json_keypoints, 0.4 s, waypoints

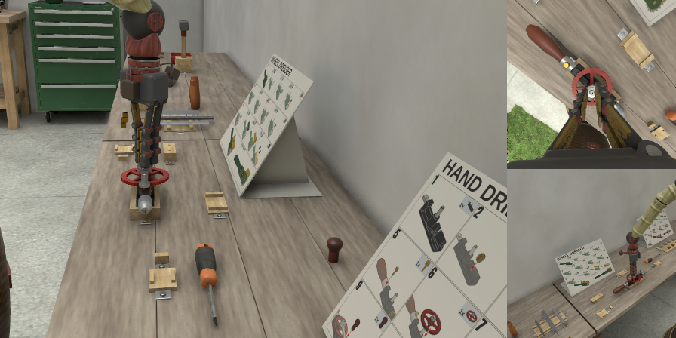R 498 133 886, -2 1 -100, 43 -90 -2, 15. Base. Camera 133 -909 1255, 49 80 -34, 86 -51 4
{"arm": {"points": [500.7, 132.2, 1005.5, 491.1, 149.0, 885.8, 505.9, 117.8, 885.2]}, "base": [0.0, 0.0, 0.000]}

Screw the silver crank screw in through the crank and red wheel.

{"arm": {"points": [500.5, 132.0, 1006.3, 488.3, 147.9, 886.7, 508.1, 119.5, 885.9]}, "base": [-0.1, -0.1, 0.000]}
